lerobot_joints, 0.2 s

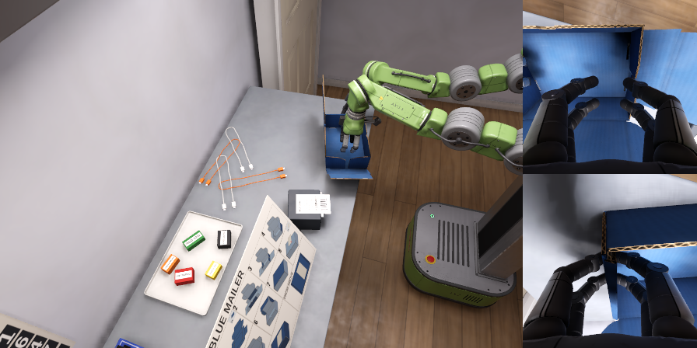R joints -8 12 49 42 35 -101 -62, 660 -94 32, 31 12 -94, -20 98 5, 2, tips 18 -8 145, 18 10 143, -18 12 144, -18 -6 146. L joints -12 22 60 22 43 -126 -22, 627 95 100, 6 2 -100, -21 98 1, 33, tips 18 25 146, 18 -24 146, -18 -23 146, -18 24 146. Torso joints 685. Base. Camera 579 966 1036, 27 -55 -79, -94 -32 -9
{"right_j1.pos": -8.4, "right_j2.pos": 12.0, "right_j3.pos": 49.0, "right_j4.pos": 41.8, "right_j5.pos": 35.1, "right_j6.pos": -100.5, "right_j7.pos": -61.6, "right_grip.pos": 2, "right_thumb_x.pos": 18.5, "right_thumb_y.pos": -8.1, "right_thumb_z.pos": 144.6, "right_index_x.pos": 18.4, "right_index_y.pos": 10.4, "right_index_z.pos": 143.5, "right_middle_x.pos": -18.4, "right_middle_y.pos": 12.1, "right_middle_z.pos": 143.7, "right_ring_x.pos": -18.4, "right_ring_y.pos": -6.4, "right_ring_z.pos": 145.7, "left_j1.pos": -11.5, "left_j2.pos": 22.4, "left_j3.pos": 60.4, "left_j4.pos": 21.8, "left_j5.pos": 42.6, "left_j6.pos": -126.0, "left_j7.pos": -22.3, "left_grip.pos": 26, "left_thumb_x.pos": 17.7, "left_thumb_y.pos": 25.4, "left_thumb_z.pos": 146.1, "left_index_x.pos": 18.4, "left_index_y.pos": -23.7, "left_index_z.pos": 146.5, "left_middle_x.pos": -18.4, "left_middle_y.pos": -23.5, "left_middle_z.pos": 146.0, "left_ring_x.pos": -18.4, "left_ring_y.pos": 23.9, "left_ring_z.pos": 146.2, "t1.pos": 685.3, "forward.pos": 0.0, "left.pos": 0.0, "turn_left.pos": 0.0}

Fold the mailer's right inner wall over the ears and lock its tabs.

{"right_j1.pos": -6.9, "right_j2.pos": 11.6, "right_j3.pos": 49.0, "right_j4.pos": 41.9, "right_j5.pos": 38.4, "right_j6.pos": -100.0, "right_j7.pos": -63.8, "right_grip.pos": 0, "right_thumb_x.pos": 18.6, "right_thumb_y.pos": 15.7, "right_thumb_z.pos": 129.8, "right_index_x.pos": 18.4, "right_index_y.pos": -23.9, "right_index_z.pos": 122.2, "right_middle_x.pos": -18.4, "right_middle_y.pos": -22.8, "right_middle_z.pos": 122.1, "right_ring_x.pos": -18.4, "right_ring_y.pos": 31.1, "right_ring_z.pos": 117.6, "left_j1.pos": -15.5, "left_j2.pos": 31.4, "left_j3.pos": 49.3, "left_j4.pos": 18.8, "left_j5.pos": 38.9, "left_j6.pos": -119.1, "left_j7.pos": -22.1, "left_grip.pos": 31, "left_thumb_x.pos": 18.2, "left_thumb_y.pos": 27.7, "left_thumb_z.pos": 146.3, "left_index_x.pos": 18.4, "left_index_y.pos": -27.6, "left_index_z.pos": 146.4, "left_middle_x.pos": -18.4, "left_middle_y.pos": -27.8, "left_middle_z.pos": 146.2, "left_ring_x.pos": -18.4, "left_ring_y.pos": 27.9, "left_ring_z.pos": 146.1, "t1.pos": 685.2, "forward.pos": -0.1, "left.pos": 0.1, "turn_left.pos": 0.0}
